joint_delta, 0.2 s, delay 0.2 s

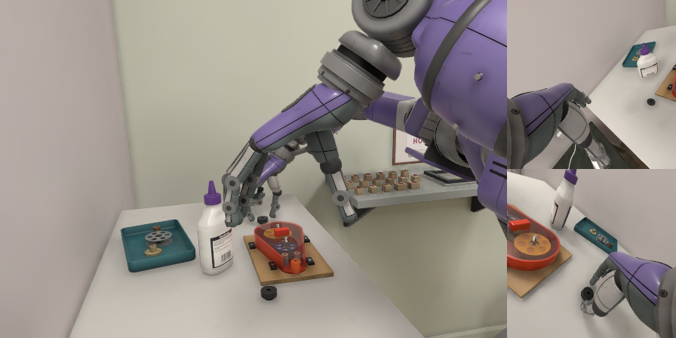R joints 147 71 -117 126 -110 54 -137, 491 -225 924, -1 0 -100, 95 31 -1, 22, tips 15 21 124, 15 73 125, 7 43 74, -10 40 66. L joints -43 105 112 118 91 -89 32, 458 285 1108, 0 0 -100, -98 20 0, 96, tips 15 12 123, 21 -106 124, 4 -106 125, -13 -107 122. Torso joints 348. Base. Camera 491 721 1261, 1 -97 -23, -100 0 -5

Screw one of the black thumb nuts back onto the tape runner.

R487501504501488495505499t500502500i500499500m499500499r500500500 B500500500
